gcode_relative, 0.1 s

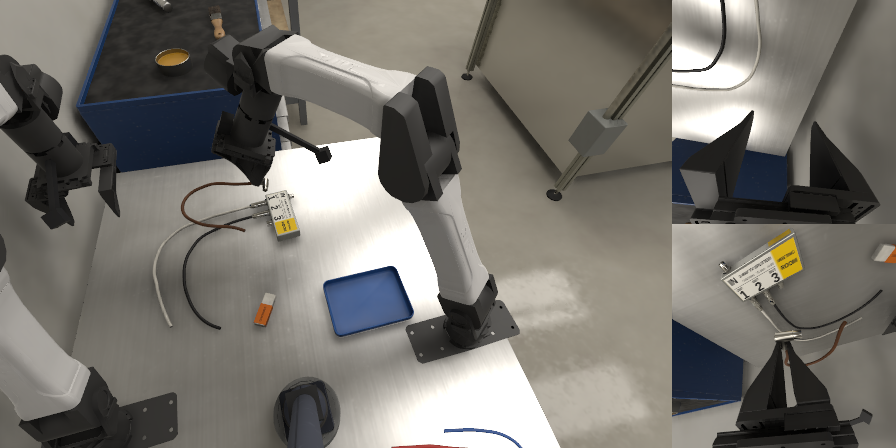R 398 -1 136, 2 45 -89, -98 19 7, 9. L 397 295 128, 8 0 -100, 1 100 0, 75. Camera -90 -20 636, 56 -16 -81, -27 -96 0

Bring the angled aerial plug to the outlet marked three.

T1 G91 G1 X-7.5 Y14.7 Z-3.3 A2.1 B0.1 C6.7 S0.0
